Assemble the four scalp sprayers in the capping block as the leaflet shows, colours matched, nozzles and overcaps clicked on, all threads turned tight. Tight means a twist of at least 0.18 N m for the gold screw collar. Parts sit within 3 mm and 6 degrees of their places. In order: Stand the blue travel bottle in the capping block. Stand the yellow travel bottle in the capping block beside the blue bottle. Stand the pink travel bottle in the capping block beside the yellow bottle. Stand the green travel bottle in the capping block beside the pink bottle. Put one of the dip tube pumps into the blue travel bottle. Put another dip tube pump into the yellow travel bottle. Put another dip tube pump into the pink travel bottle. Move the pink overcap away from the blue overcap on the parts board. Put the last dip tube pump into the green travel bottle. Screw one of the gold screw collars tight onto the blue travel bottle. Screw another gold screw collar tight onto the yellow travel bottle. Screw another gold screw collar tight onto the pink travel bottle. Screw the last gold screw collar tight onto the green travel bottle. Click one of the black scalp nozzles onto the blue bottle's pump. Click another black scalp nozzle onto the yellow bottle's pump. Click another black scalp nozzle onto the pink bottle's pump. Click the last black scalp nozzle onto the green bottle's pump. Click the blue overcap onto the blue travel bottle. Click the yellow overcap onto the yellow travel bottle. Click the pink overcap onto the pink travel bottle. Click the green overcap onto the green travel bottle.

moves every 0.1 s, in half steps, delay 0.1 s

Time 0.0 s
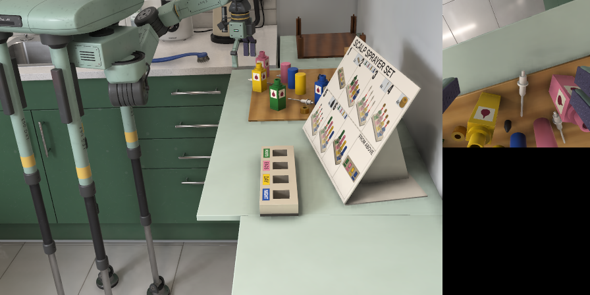C527 R506654721500600500541500591120e426622750

hold
R500494500
R500482500e500482500
R500468500e500466500
R500466500e500462500
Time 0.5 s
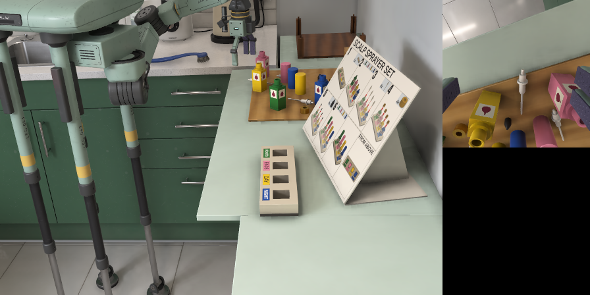C527 R506650721500600500541500591120e426619750

R500476500e500474500
hold
hold
hold
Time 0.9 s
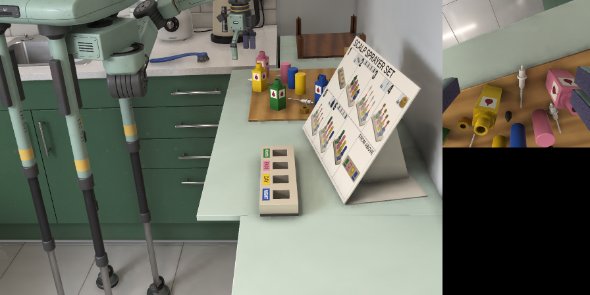C527 R506647721500600500541500591120e426615750

hold
R499476492
R494458479
R489460447500498500500
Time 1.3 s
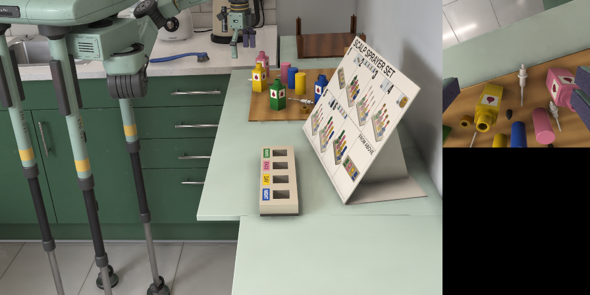C527 R506643719500600500541500591120e426613749

R484478418500498500460
R480486400500498500460
R477490394500498500460e535490490
R478492396500496500460e543494488
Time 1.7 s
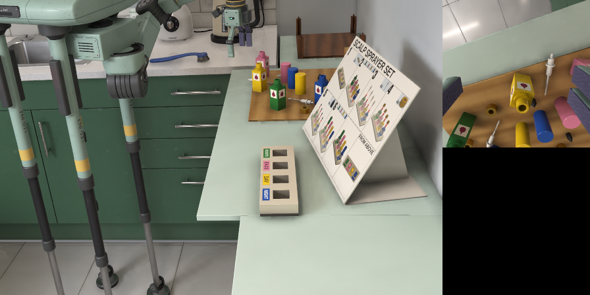C527 R502639700501600501540499592108e431610747

R480492398498496500460e551498487
R480492398498498502460e555492480
R477492394498498502463e563492475
R478492396e570500473
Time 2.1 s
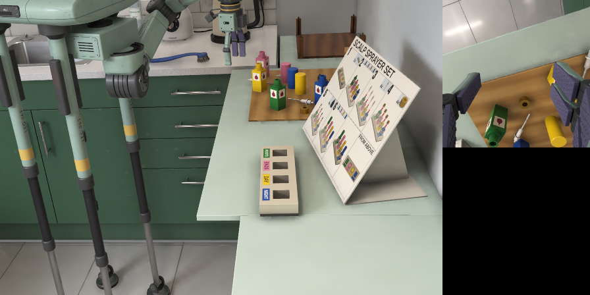C527 R498638682500600501538499593077e439608744

R478490396498498500500e580504468
R478492396498498500500e580498460
R479492394498496500500e580494449
R479492394e575486442
